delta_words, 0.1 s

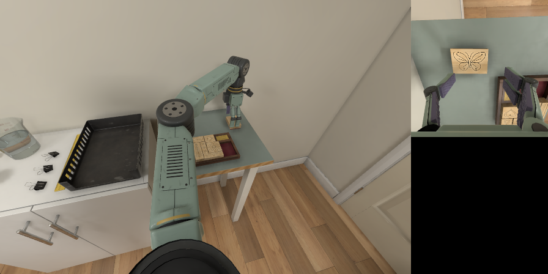R 125 489 636, 0 100 -1, 19 -1 -98, 96. Camera 551, 0 70 72, 100 0 0

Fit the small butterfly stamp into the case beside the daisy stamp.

R right 17 down 4 away 22 tipaway 1
